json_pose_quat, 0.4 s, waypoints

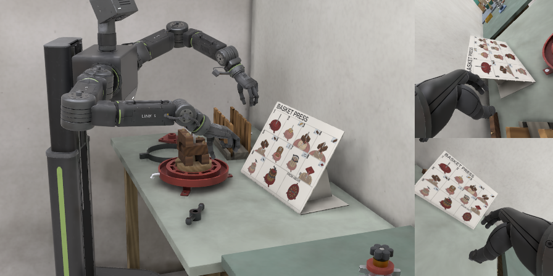R 491 -330 229, 20 19 -96, 89 38 26, 59, tips 12 4 105, 20 75 105, 6 75 106, -9 34 55, -18 33 50. L 542 221 244, 16 7 -98, -73 68 -7, 34, tips 13 -16 105, 20 -62 105, 6 -63 106, -8 -34 55, -18 -33 50. Base. Camera 625 -2110 847, -10 95 -31, 99 11 1
{"right": {"position": [0.491, -0.330, 0.229], "rotation": [0.034, 0.539, 0.831, 0.134], "gripper": 0.059, "thumb": [0.012, 0.004, 0.105], "index": [0.020, 0.075, 0.105], "middle": [0.006, 0.075, 0.106], "ring": [-0.009, 0.034, 0.055], "little": [-0.018, 0.033, 0.050]}, "left": {"position": [0.542, 0.221, 0.244], "rotation": [0.087, -0.398, 0.913, 0.000], "gripper": 0.034, "thumb": [0.013, -0.016, 0.105], "index": [0.020, -0.062, 0.105], "middle": [0.006, -0.063, 0.106], "ring": [-0.008, -0.034, 0.055], "little": [-0.018, -0.033, 0.050]}, "base": [0.000, 0.000, 0.000]}

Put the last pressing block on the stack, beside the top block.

{"right": {"little": [-0.018, 0.033, 0.049]}, "left": {"position": [0.597, 0.273, 0.204], "rotation": [0.066, -0.612, 0.788, -0.007]}}
